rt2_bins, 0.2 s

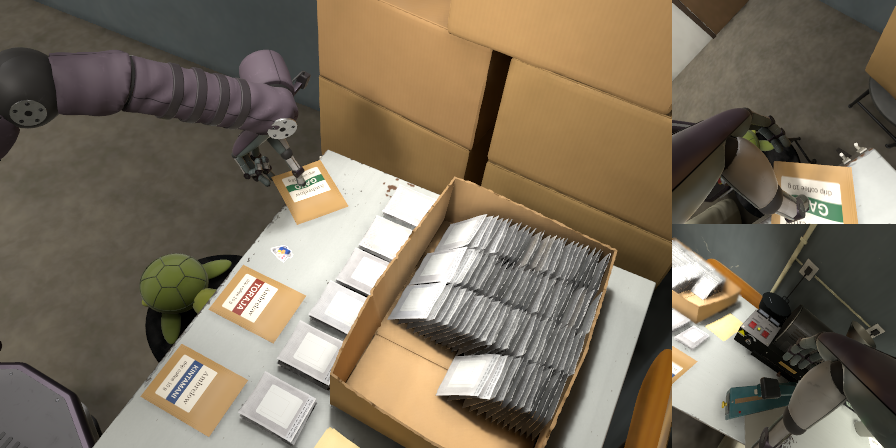R 486 53 360, 0 0 -100, 100 0 0, 114, tips 15 -24 137, 21 109 141, 4 109 141, -13 110 136, -28 111 118. L 414 723 -4, 44 -2 -90, 90 -4 44, 69, tips 15 1 140, 24 -83 140, 6 -83 140, -9 -32 70, -22 -32 63. Camera 924 38 951, -31 53 -79, 87 49 -1

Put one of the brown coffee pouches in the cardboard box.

0 128 128 128 128 128 128 0 128 128 128 128 128 128 128 128 128 128 128 128 128 128 128 135 131 131 124 104 92 125 128 129 128 128 137 128 128 137 128 128 128 128 128 128 128
